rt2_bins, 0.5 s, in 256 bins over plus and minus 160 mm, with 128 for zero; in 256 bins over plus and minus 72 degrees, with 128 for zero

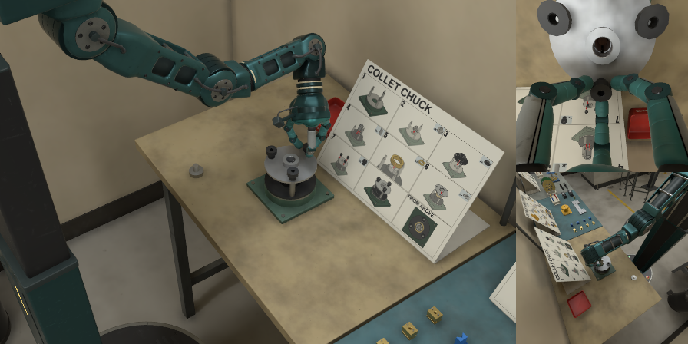R 553 -59 970, 0 0 -100, 52 85 0, 27, tips 0 -22 152, 19 11 152, -19 11 152. Base. Camera -266 -998 2101, 41 58 -70, 81 -59 -1

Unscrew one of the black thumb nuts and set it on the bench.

0 128 128 127 128 128 127 210 128 129 128 128 128 128 128 128 128 128 128 128
